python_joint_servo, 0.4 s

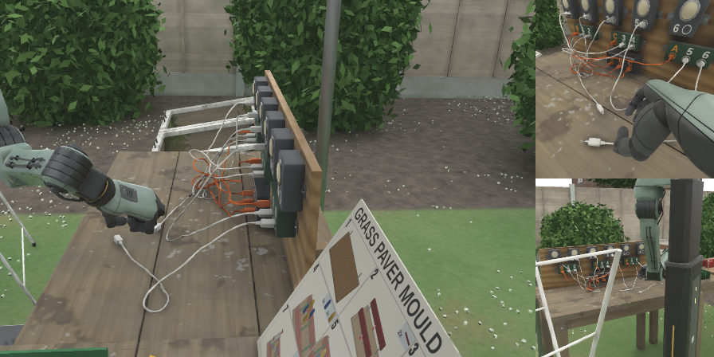R joints 81 18 87 46 -106 -39, 305 -410 77, 13 48 -87, 95 -32 -4, 14, tips 22 33 129, 23 81 130, 8 52 90, -14 49 79. Torso joints 659. Base. Camera -85 -1376 613, 58 72 -38, 79 -62 3
arm.servo_j([1.422, 0.319, 1.514, 0.803, -1.850, -0.681])
arm.gripper.move(0.014)
arm.move_thumb(0.022, 0.033, 0.129)
arm.move_index(0.023, 0.081, 0.130)
arm.move_middle(0.008, 0.052, 0.090)
arm.move_ring(-0.014, 0.049, 0.079)
torso.move(0.659)
base.move(0.000, 0.000, 0.000)

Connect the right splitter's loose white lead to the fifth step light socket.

arm.servo_j([1.419, 0.291, 1.453, 0.804, -1.867, -0.829])
arm.move_index(0.022, 0.080, 0.131)
